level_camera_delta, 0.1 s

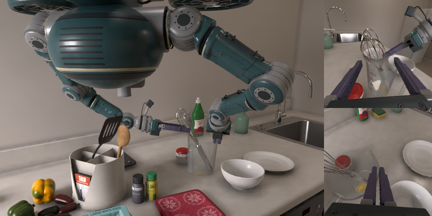R 214 334 905, 14 71 69, 96 7 -27, 6. L 88 292 931, 98 17 8, 11 -17 -98, 80. Camera 470, 0 22 98, 100 0 0

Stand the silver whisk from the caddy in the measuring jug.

R500500500500500500494 L452489499500500500500
